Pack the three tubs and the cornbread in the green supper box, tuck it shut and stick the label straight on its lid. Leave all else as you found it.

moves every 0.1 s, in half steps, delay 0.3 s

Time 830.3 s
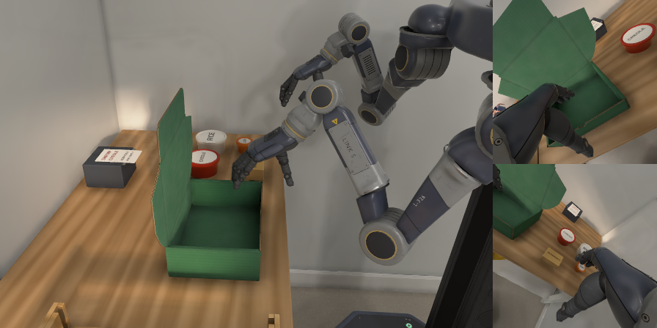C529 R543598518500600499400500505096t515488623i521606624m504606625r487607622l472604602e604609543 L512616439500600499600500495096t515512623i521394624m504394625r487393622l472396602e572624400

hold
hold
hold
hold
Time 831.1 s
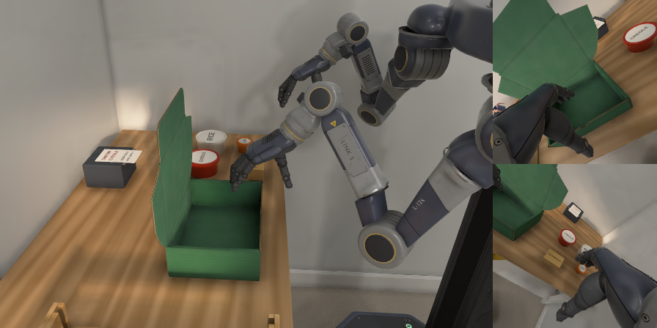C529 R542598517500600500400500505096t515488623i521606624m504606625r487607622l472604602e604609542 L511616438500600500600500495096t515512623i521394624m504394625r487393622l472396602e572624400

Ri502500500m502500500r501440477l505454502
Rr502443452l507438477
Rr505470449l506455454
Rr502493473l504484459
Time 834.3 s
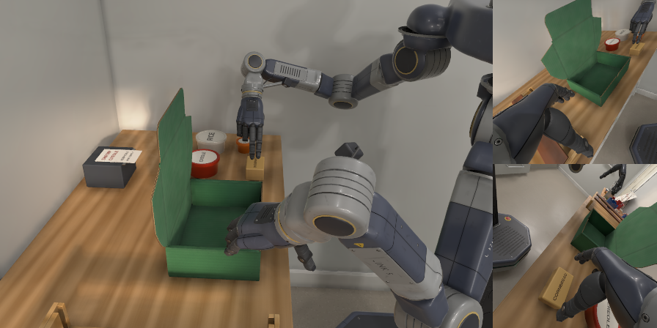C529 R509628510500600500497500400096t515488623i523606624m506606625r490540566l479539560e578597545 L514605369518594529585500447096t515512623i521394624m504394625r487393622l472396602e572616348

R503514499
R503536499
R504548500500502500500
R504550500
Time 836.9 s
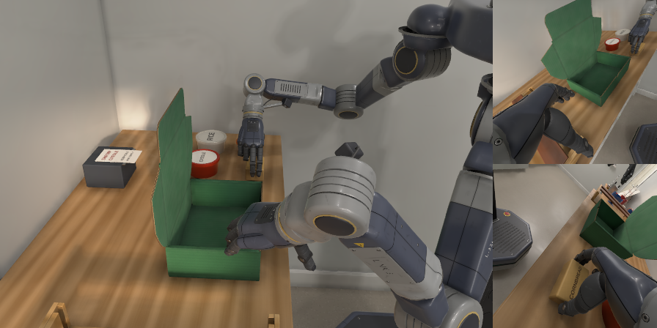C529 R510644510500600500496500400084t515497624i524595625m506597625r490540566l479539560e582604541 L514605369518594529585500447096t515512623i521394624m504394625r487393622l472396602e572616348

Rt500508501i500496500m500499500l500500499
Rt500513502i499494501m500497500r500500497l500500497
R502498501t500514502i499493501m500494500
R503482499t500513501r500500497l501500497e498490508
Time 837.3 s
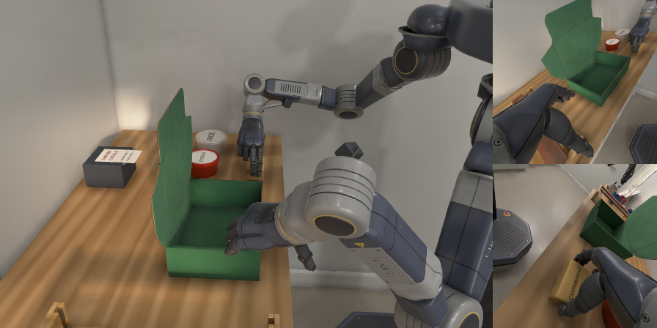C529 R510644510500600500496500400083t515496624i524594625m507594625r490540566l479539560e582604541 L514605369518594529585500447096t515512623i521394624m504394625r487393622l472396602e572616348

R503460499t500512501m500493500r500500497e494482513
R500442496r500500497l501500498e490478513
R499430490r500500497l500500498
R490426475
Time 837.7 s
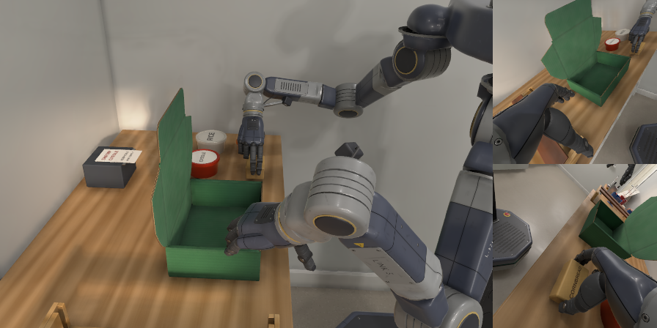C529 R510642510500600500496500400080t515499625i524594625m506594625r490540563l479539556e582603541 L514605369518594529585500447096t515512623i521394624m504394625r487393622l472396602e572616348

R477426458r500501497l500500498
R459440440
R447460426e431466479
R466478414m499494500r499501499l500501499e446480477
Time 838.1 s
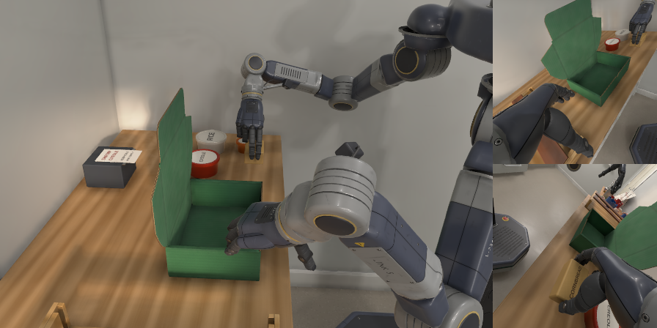C529 R508629507500600500496500400080t515499625i524594625m506594625r490540560l479540554e578598544 L514605369518594529585500447096t515512623i521394624m504394625r487393622l472396602e572616348

R500488404e472504476
R522494399e482516475
R526498396t501511501i500493501r500501499l500501499e482514472
R517502398e473508467
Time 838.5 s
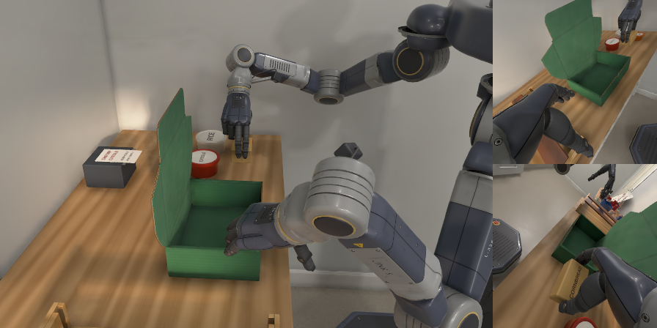C529 R499619491501600500496500400080t515499625i524594625m506594625r490541558l479540553e565592540 L513605369518594529585500447096t515512623i521394624m504394625r487393622l472396602e572616348

R507504396e463502461
R499508401t500511501r500502499e460500457
R498512410e465500458
R499522432
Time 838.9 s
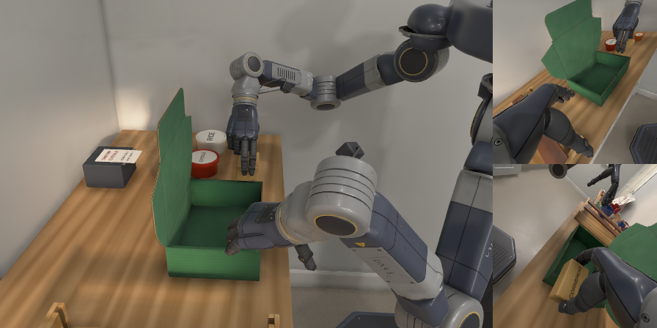C529 R504619466500600500496500400080t516499625i524594626m506594625r490542556l478541551e561595534 L514605369518594529585500447096t515512623i521394624m504394625r487393622l472396602e572616348

R496534456
R497528477
hold
hold
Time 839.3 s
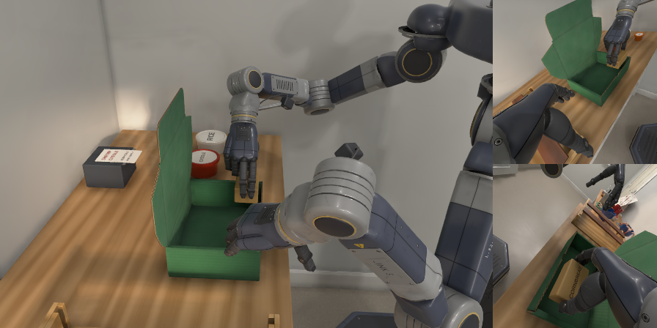C529 R503623448501600500496500400080t516499625i524594626m506594625r490543556l478541551e554595525 L514605369518594529585500447096t515512623i521394624m504394625r487393622l472396602e572616348

R502498504
hold
hold
hold
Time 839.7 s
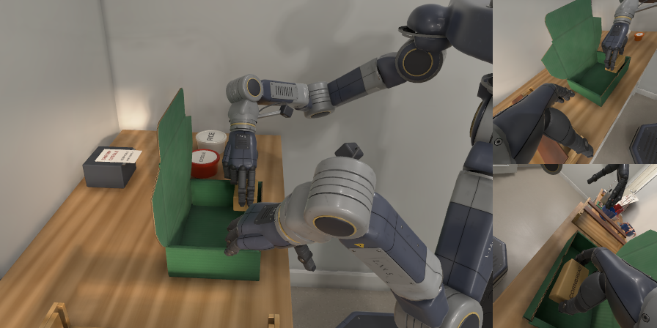C529 R503626446500600500496500400080t516499625i524594626m506594625r490543556l478541551e554597523 L514605369518594529585500447096t515512623i521394624m504394625r487393622l472396602e572616348

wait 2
R503518502t499511501
R503540502
R501550503
R501548503
R503544502
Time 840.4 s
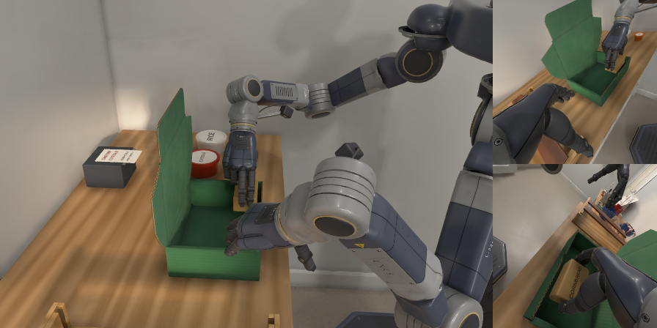C529 R503627446500600500496500400080t516499625i524594626m506594625r490543556l478541551e554598523 L514605369518594529585500447096t515512623i521394624m504394625r487393622l472396602e572616348

R503538502502498501500
R503528502e503504499
R503520499
R502510501
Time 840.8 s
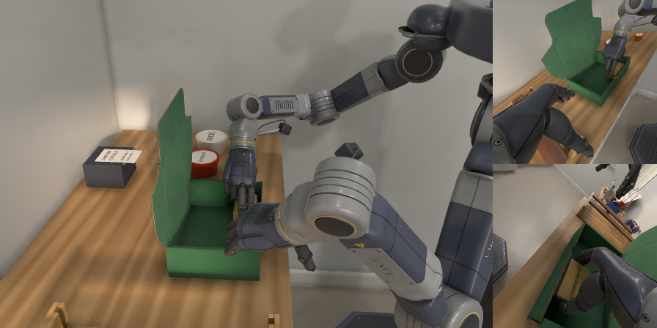C529 R503639446500600500496500400080t515499625i524594626m506594625r490543556l478541551e558603522 L514605369518594529585500447096t515512623i521394624m504394625r487393622l472396602e572616348

hold
hold
R503502499t500508501i501495500m500495500
Rt500503500i500498500m500498500
